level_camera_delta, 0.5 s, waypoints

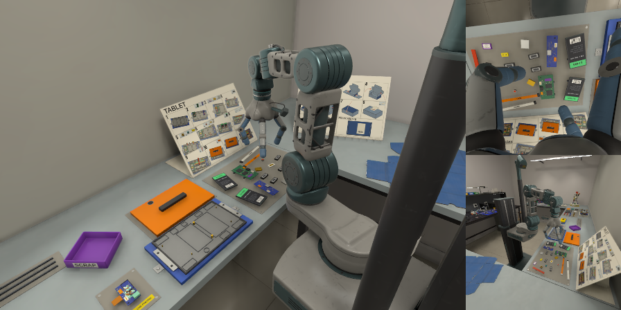R 84 472 878, 1 100 -1, -100 1 6, 86, tips 0 -52 157, 124 0 138, 0 53 158, -124 0 138. Base. Camera 1473, -2 52 86, 100 4 0

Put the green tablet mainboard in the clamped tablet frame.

R439619552501568500497t500501500i500500500m500498500r500500500
